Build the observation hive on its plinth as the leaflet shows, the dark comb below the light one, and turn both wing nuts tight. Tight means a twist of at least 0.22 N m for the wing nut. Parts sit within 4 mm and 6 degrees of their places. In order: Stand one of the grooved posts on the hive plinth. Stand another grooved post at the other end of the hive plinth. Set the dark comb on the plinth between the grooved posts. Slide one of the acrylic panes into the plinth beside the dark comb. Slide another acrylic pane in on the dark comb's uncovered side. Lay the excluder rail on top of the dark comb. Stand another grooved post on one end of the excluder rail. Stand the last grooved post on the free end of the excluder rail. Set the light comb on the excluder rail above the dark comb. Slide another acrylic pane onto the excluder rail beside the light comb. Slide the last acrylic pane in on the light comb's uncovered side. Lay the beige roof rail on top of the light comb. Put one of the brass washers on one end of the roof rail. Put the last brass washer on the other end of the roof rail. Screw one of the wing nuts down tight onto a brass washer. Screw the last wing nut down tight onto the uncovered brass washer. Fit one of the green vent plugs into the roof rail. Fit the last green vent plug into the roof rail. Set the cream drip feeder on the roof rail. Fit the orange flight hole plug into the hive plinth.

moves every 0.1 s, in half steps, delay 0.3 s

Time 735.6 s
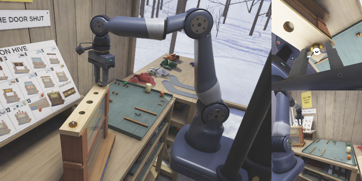C526 R475583429501600500432501573037e559513426

hold
hold
R502498501
R498496499
R475488500
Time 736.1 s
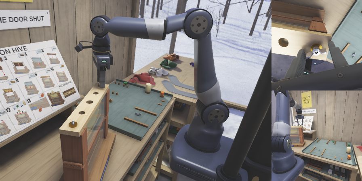C526 R475583429501600500465501594047e559513426

R451480502
R449486512
R464496524
R497498539
R526496547
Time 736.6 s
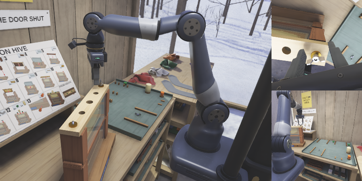C526 R468580429501600500465501594047e553516426

R545494541
R551498529
R552498510
R547498493
R526498473
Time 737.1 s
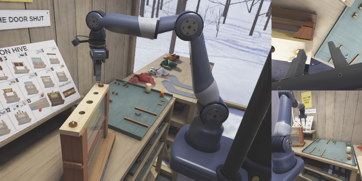C526 R471580439501600499465501594047e553516429

R505500461
R482500462
R461500472
R451500489
R452500509
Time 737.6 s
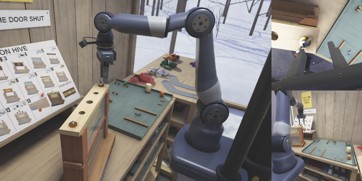C526 R477580434501600500465500594046e561512427

R477500528
R499498540
R524498540
R544498530
R553498512
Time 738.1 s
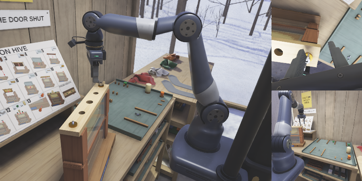C526 R468580435502600500465501594048e551517427

R551498494
R528498474
R505500461
R482500462
R462500470
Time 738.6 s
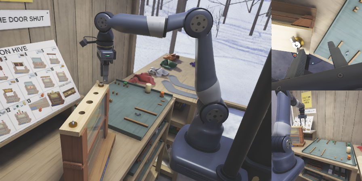C526 R477580439501600500465500594046e560513428

R451500489
R454500509
R477500528
R499498540
R524500540
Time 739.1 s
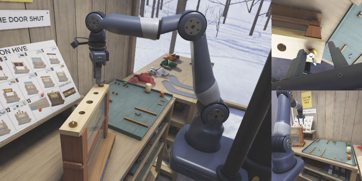C526 R470580432502600500465501594047e554515427

R544500532
R551498511
R548498491
R527498471
R507498462
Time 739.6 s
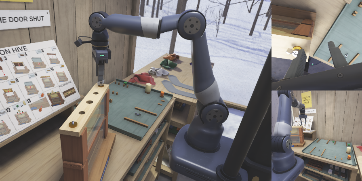C526 R473581440501600500465501594047e555515429

R481498464
R460498469
R451500489
R454500509
R475500529
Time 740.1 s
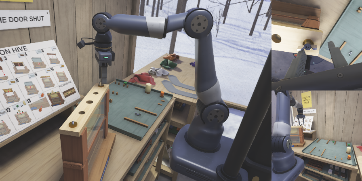C526 R475581433502600500465500594047e559513427

R499500538
R525500538
R544498532
R552498514
R551498494
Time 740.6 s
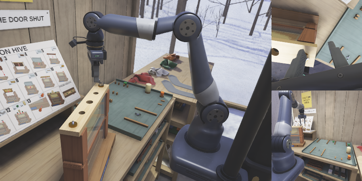C526 R468581437502600499465501594047e551517428

R529498472
R505498461
R479500463
R462500470
R464500483
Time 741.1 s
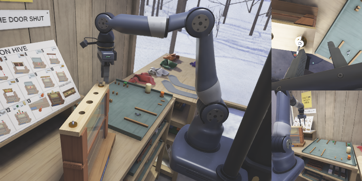C526 R478581436501600500465500594046e561512428

R479498495
R506498496
R527500490
R527502490
R517504495
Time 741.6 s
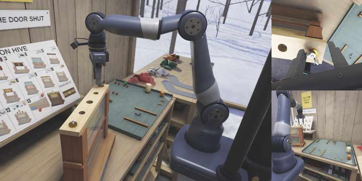C526 R471581431502600500465501594047e555515426

R507504498
hold
hold
hold
hold
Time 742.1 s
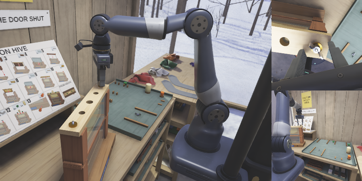C526 R475582429501600500465501594047e559513425

hold
R503498503
hold
R503498503
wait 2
R503502499
R503506499499500502460
R503504499499500502460
R502500501500500500460
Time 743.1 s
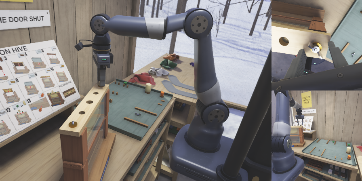C526 R475582430501600500465501594047e559513426

R502500501500500500467
hold
hold
R502498501500508500500
R502498501500542500500
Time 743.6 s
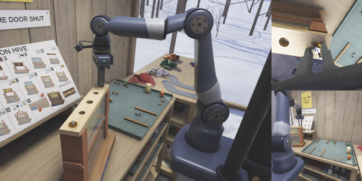C526 R475583429501600500465501594015e559513426

R502498501500578500500
R502498501500594500500
R504498501500596500500
R504498501500596500500
R504498501500598500500
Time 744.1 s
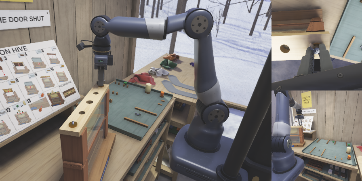C526 R475583429501600500496500600014e559513425

R504498501500598500500
R504498501500598500500
R504498501500598500500
R503498503500598500500
R503498503500598500500
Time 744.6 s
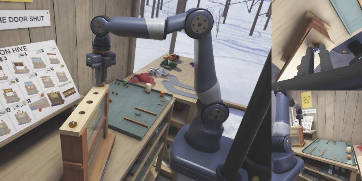C526 R475583429501600500577500564014e559513425

R504498501500594500500
R504498501500578500500
R504498501500556500500
R504498501500532500500
hold
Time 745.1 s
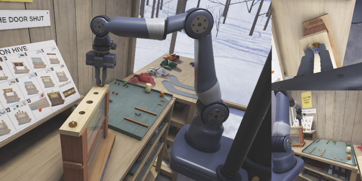C526 R475583429501600500598499479014e559513425

hold
R504498501500500500514
R504498501500496500500
hold
hold
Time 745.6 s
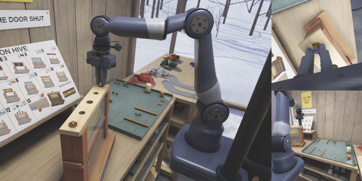C526 R475583429501600500589499455014e559513425

hold
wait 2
R501480503
R501460503
R503446503
R508446507500498500500
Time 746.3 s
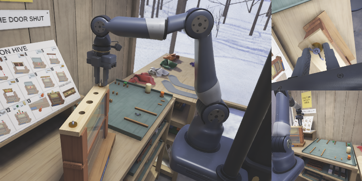C526 R475583429501600500590499457028e559513425

R518472521500496500500
R529504538500494500524
R543538558500492500500
R553564572500490500500
R558580577500488500500
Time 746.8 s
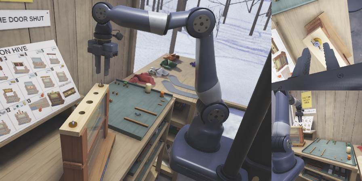C526 R477572431501600500591499458028e561512426

R556584575500488500500
R556588575500488500500
R556588575502488501500
R556588575503488499500
R556590575501488498500
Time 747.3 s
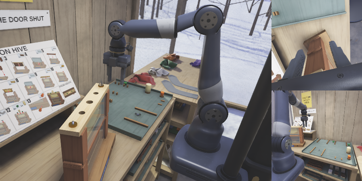C526 R490590450501600499594499467052e570509430

R555590574500488500500
R555590572502488501500
R557590573502488501500
R555590572500490500500
R549586566500490500500
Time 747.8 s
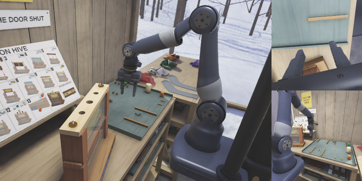C526 R506615470501600499598499478052e569511438

R543582558502490501500
R532564543
R517542525503496499500
R507520509
hold
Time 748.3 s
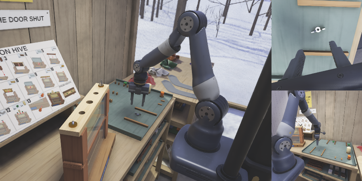C526 R520639488500600499599499488052e562517452

hold
hold
hold
hold
R498500499
hold
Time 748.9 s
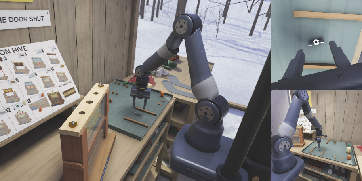C526 R522645491501600500600499490052e560519456

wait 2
R501512498499504502500
R501530498499508502500
R500546500
R500550500500502500500
R500540500
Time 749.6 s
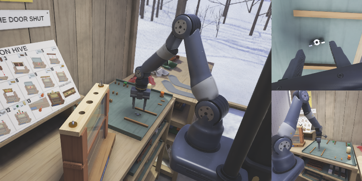C526 R522647491500600500599500488052e559520457

R501524498
R503510499
hold
hold
R500498500500500500460
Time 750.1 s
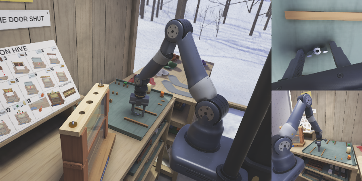C526 R521657491501600500599499486052e553526462

R500498500500500500460
R502500501500500500460
R502500501500500500460
hold
hold
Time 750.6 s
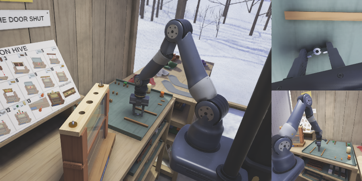C526 R521657491501600500599499486038e553526462

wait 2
R503482499
R501466498500498500500
R498462493502490501500
R495460485503482499500
R486446468507470498500
R478430448513458500500
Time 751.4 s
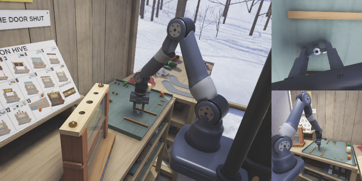C526 R521653491500600500599500488037e555524461

R471418433516446501500
R469412424518442502500
R464408420518440504500
R463408419517438506500
R461408418516438510500
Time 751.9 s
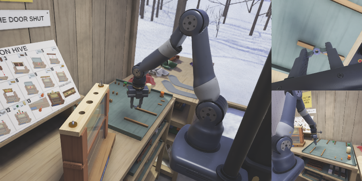C526 R515635478498599511597499526037e563514445

R461408418515438512500
R459408418512438513500
R458408415510438514500
R458410413507438515500
R459412411507438515500
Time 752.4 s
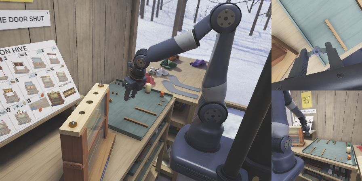C526 R505610456480596522566497575037e582507427

R460420410504436512500
R460430408500436506500
R461442406497436501500
R462452404499434497500
R465464407501434492500
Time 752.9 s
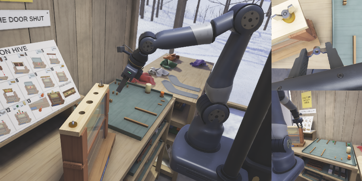C526 R494587431459591510513495599037e598506424

R468474410500438487500
R468482410503438484500
R469486413506438483500
R470488415510438484500
R471488418511438487500
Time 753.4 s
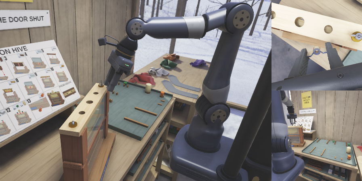C526 R484576405467594487454496589037e589506423

R473488419513438488500
R473486419515440488500
R473488421516440491500
R472488422517440493500
R473490427517442495500
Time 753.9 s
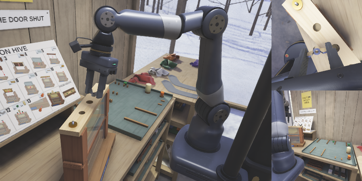C526 R476572382491598485411499546037e566511416

R476494436513448498500
R482500455511460500500
R490506475506476500500
R497516490502486501500
R501522498
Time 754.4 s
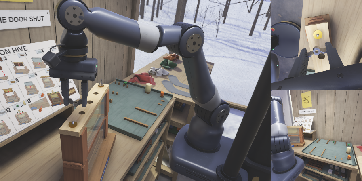C526 R468570362501600498400501494037e545524401

R502514501499498502500
hold
hold
R503498503500500500500
R503500503
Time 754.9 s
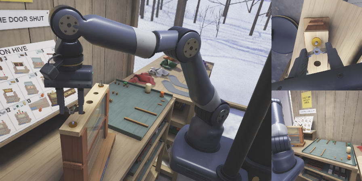C526 R467574359500600500401500485037e542527397

R503506503
R503512503
R504518501
R504522501
R502520501
R501514503
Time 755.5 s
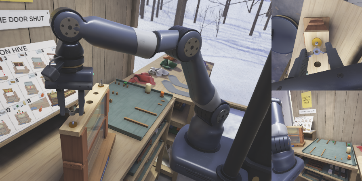C526 R468576360500600500401500485037e543527398

R501512503
R502510501
R502510501
R502512501
hold
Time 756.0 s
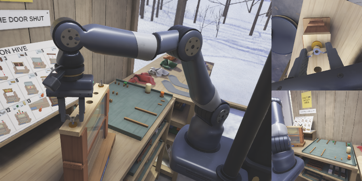C526 R468581360500600500401500485037e543526398

hold
R501502503500546500500
R501502503500592500500
R501502503500608500500
R501502503500604500500
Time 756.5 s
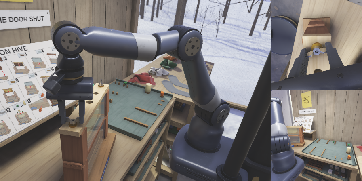C526 R468582360501600500401501485037e543526398

R501502503500566500500
R501502503500524500510
hold
hold
R503498503
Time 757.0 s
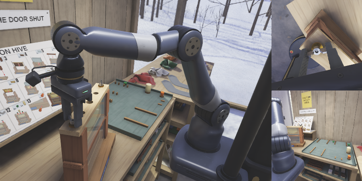C526 R468583360500600500421500561037e543526398

R500496500
R479488486
R458480475501500498500
R453486484
R458496504
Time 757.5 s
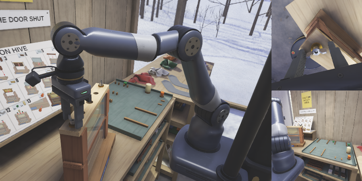C526 R467583360500600500422500563047e543527398

R478498533
R499496552
R516494557
R528496548
R541498535
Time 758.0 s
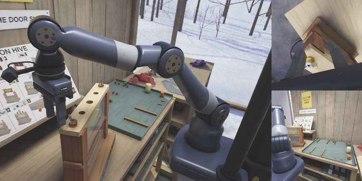C526 R457581359502600501422501563047e531539394

R547498518
R539498490
R524498468
R503498456
R482498454
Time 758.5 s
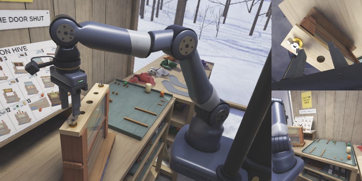C526 R464580370501600500423501563047e542526402

R466500465
R457502485
R466500513
R480498533
R502498547
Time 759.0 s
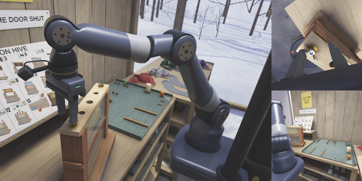C526 R463580360501600501422501563047e538531396

R523498548
R538496537
R547498518
R539498490
R524498468
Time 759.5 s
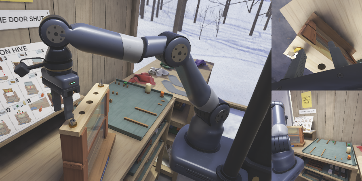C526 R459581367501600500423501563047e537531400

R503498456
R482498454
R466498465
R457502485
R466502513
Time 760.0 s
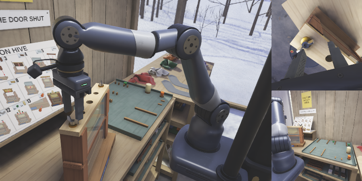C526 R466580364501600501422500563047e542526400

R480498533
R503498546
R523498548
R540498537
R547498518
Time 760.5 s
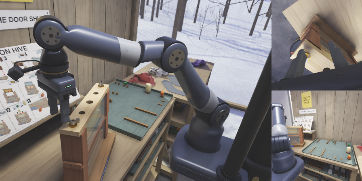C526 R458581362502600500422501563048e533535396

R539498490
R524498468
R503498456
R482498454
R466498465
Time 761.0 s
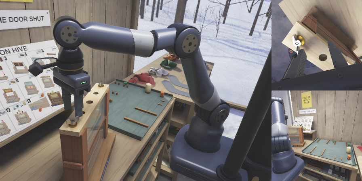C526 R466581369501600500423501563046e543525402

R457500485
R468500514
R482500534
R501498547
R521498548
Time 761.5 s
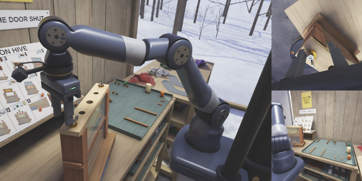C526 R460581359502600501422501563048e535534395

R541498535
R549498517
R539498490
R523498470
R503498456
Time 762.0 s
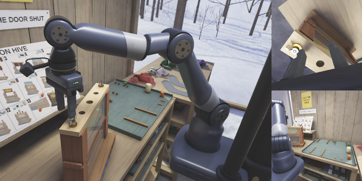C526 R462581369501600500423501563047e540528401

R484498454
R480498466
R486500485
R509498499
R528498504
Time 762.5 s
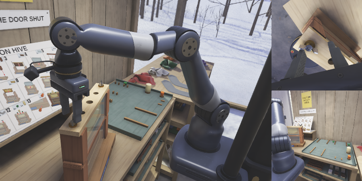C526 R465581362501600501422501563047e540528398

R528500504
R516504503
R506504502
hold
R504498501
